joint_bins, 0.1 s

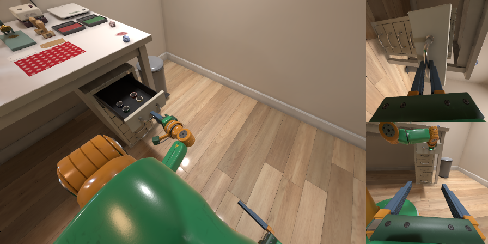R joints -24 31 -1 77 120 -83 57, 207 -101 482, 17 97 -14, 98 -18 -4, 80. L joints -4 -11 5 105 -79 -78 -12, 312 381 549, 14 94 -32, 1 33 95, 11. Torso joints 470. Camera 110 47 1027, 44 35 -83, 62 -78 0

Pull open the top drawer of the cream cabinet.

128 128 128 127 128 128 128 255 129 130 118 123 125 118 133 0 128
